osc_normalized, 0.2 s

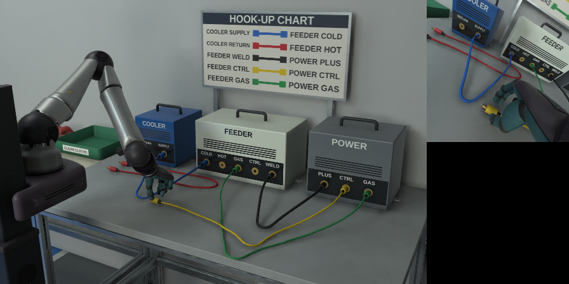R 405 -141 854, 8 17 -98, 99 -10 6, 25, tips 15 27 124, 23 67 125, 7 67 126, -10 40 66, -22 39 60. Base. Camera -820 -1113 1547, 81 49 -31, 51 -86 -2

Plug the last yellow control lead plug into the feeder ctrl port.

[0.002, 0.000, -0.052, 0.000, 0.000, 0.000, 0.48, 0.000, 0.000, 0.000, 0.000, 0.000, 0.000, 0.000, 0.000, 0.000, 0.000, 0.000, 0.000, 0.000, 0.000, 0.000, 0.000, 0.000, 0.000]
